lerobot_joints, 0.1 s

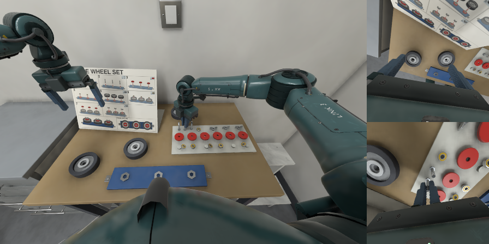R joints 89 23 -101 79 -89 78 -66, 524 -95 50, 1 1 -100, -84 -54 -1, 9. L joints 110 47 -100 86 -77 95 -141, 508 271 227, 0 0 -100, 0 -100 0, 110. Torso joints 402. Base. Head -10 45. Camera 110 -14 483, 70 -12 -70, -17 -99 0
{"right_j1.pos": 89.0, "right_j2.pos": 22.7, "right_j3.pos": -101.4, "right_j4.pos": 79.0, "right_j5.pos": -88.5, "right_j6.pos": 77.5, "right_j7.pos": -66.5, "right_grip.pos": 8, "left_j1.pos": 110.1, "left_j2.pos": 47.0, "left_j3.pos": -100.1, "left_j4.pos": 86.3, "left_j5.pos": -76.9, "left_j6.pos": 95.5, "left_j7.pos": -141.2, "left_grip.pos": 100, "t1.pos": 402.1, "forward.pos": 0.0, "left.pos": 0.0, "turn_left.pos": 0.0, "pan.pos": -9.8, "tilt.pos": 44.7}

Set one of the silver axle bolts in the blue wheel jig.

{"right_j1.pos": 89.0, "right_j2.pos": 22.5, "right_j3.pos": -101.4, "right_j4.pos": 78.8, "right_j5.pos": -88.4, "right_j6.pos": 77.8, "right_j7.pos": -66.6, "right_grip.pos": 0, "left_j1.pos": 110.1, "left_j2.pos": 47.0, "left_j3.pos": -100.1, "left_j4.pos": 86.3, "left_j5.pos": -76.9, "left_j6.pos": 95.5, "left_j7.pos": -141.2, "left_grip.pos": 100, "t1.pos": 402.1, "forward.pos": -0.2, "left.pos": 0.0, "turn_left.pos": 0.0, "pan.pos": -9.8, "tilt.pos": 44.7}
